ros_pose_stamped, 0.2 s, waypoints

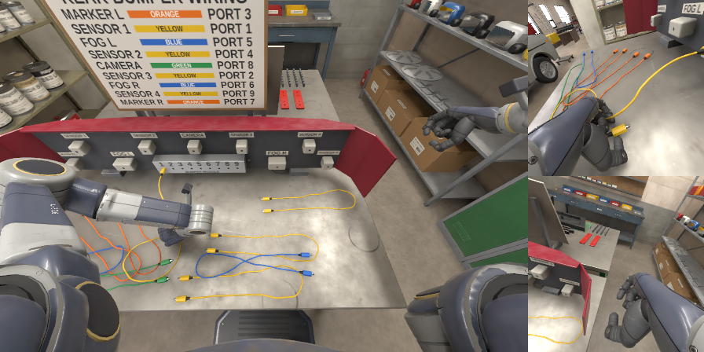R 487 -438 1100, 6 37 -93, 99 -16 0, 14, tips 17 26 106, 17 68 107, 6 43 74, -10 41 65, -21 40 59. L 370 302 797, 35 11 -93, 28 -96 0, 15, tips 17 -26 106, 17 -68 107, 6 -43 74, -10 -40 66, -22 -39 59. Base. Head 0 52. Camera 108 -1 1435, 61 0 -79, 0 -100 0
right_pose: {position: {x: 0.4871, y: -0.4380, z: 1.0996}, orientation: {x: -0.747, y: -0.636, z: -0.146, w: 0.125}}
right_gripper: {position: 0.0144}
right_thumb: {thumb_x: 0.0170, thumb_y: 0.0262, thumb_z: 0.1061}
right_index: {index_x: 0.0172, index_y: 0.0679, index_z: 0.1072}
right_middle: {middle_x: 0.0063, middle_y: 0.0433, middle_z: 0.0741}
right_ring: {ring_x: -0.0097, ring_y: 0.0408, ring_z: 0.0654}
right_little: {little_x: -0.0212, little_y: 0.0395, little_z: 0.0591}
left_pose: {position: {x: 0.3700, y: 0.3021, z: 0.7974}, orientation: {x: -0.972, y: -0.139, z: -0.186, w: 0.028}}
left_gripper: {position: 0.0149}
left_thumb: {thumb_x: 0.0169, thumb_y: -0.0259, thumb_z: 0.1060}
left_index: {index_x: 0.0171, index_y: -0.0683, index_z: 0.1073}
left_middle: {middle_x: 0.0061, middle_y: -0.0433, middle_z: 0.0740}
left_ring: {ring_x: -0.0097, ring_y: -0.0401, ring_z: 0.0660}
left_little: {little_x: -0.0216, little_y: -0.0386, little_z: 0.0593}
base: {forward: 0.0000, left: 0.0000, turn_left: 0.000}
head: {pan: -0.002, tilt: 0.908}

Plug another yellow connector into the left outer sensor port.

right_pose: {position: {x: 0.4871, y: -0.4377, z: 1.0996}, orientation: {x: -0.749, y: -0.634, z: -0.145, w: 0.126}}
right_gripper: {position: 0.0149}
right_thumb: {thumb_x: 0.0162, thumb_y: 0.0266, thumb_z: 0.1062}
right_index: {index_x: 0.0171, index_y: 0.0684, index_z: 0.1072}
right_middle: {middle_x: 0.0063, middle_y: 0.0438, middle_z: 0.0734}
right_ring: {ring_x: -0.0098, ring_y: 0.0408, ring_z: 0.0646}
right_little: {little_x: -0.0213, little_y: 0.0396, little_z: 0.0584}
left_pose: {position: {x: 0.3704, y: 0.3024, z: 0.7924}, orientation: {x: -0.972, y: -0.143, z: -0.186, w: 0.028}}
left_gripper: {position: 0.0155}
left_thumb: {thumb_x: 0.0167, thumb_y: -0.0255, thumb_z: 0.1063}
left_index: {index_x: 0.0172, index_y: -0.0686, index_z: 0.1075}
left_middle: {middle_x: 0.0060, middle_y: -0.0432, middle_z: 0.0746}
left_ring: {ring_x: -0.0098, ring_y: -0.0402, ring_z: 0.0659}
left_little: {little_x: -0.0214, little_y: -0.0386, little_z: 0.0599}
base: {forward: 0.0000, left: 0.0002, turn_left: 0.000}
head: {pan: -0.005, tilt: 0.907}
